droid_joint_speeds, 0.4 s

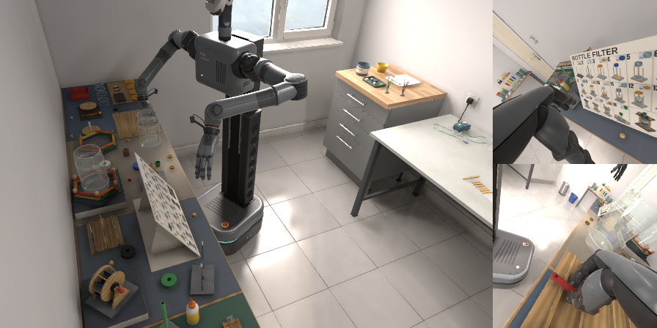R joints -49 67 6 111 106 -45 -87, 231 -433 21, 1 -1 -100, 49 87 -1, 4, tips 16 35 123, 24 56 125, 6 56 125, -13 41 57. L joints 50 91 -55 111 -121 67 -108, 544 341 271, 0 1 -100, -87 -50 0, 96, tips 17 13 122, 29 -106 123, 6 -107 125, -18 -107 121. Torso joints 770. Base. Camera 1332 1136 1143, -64 -47 -61, -63 78 6

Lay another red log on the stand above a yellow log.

[-0.23, 0.06, 0.28, 0.18, 0.05, -0.03, 0.11, 1.00, 0.000, 0.000, 0.000, 0.000, 0.000, 0.000, 0.000, 0.000, 0.000, 0.000, 0.000, 0.000, 0.00, 0.00, 0.00, 0.00, 0.00, 0.00, 0.00, 0.00, 0.000, 0.000, 0.000, 0.000, 0.000, 0.000, 0.000, 0.000, 0.000, 0.000, 0.000, 0.000, 0.000, 0.000, 0.000, 0.000]
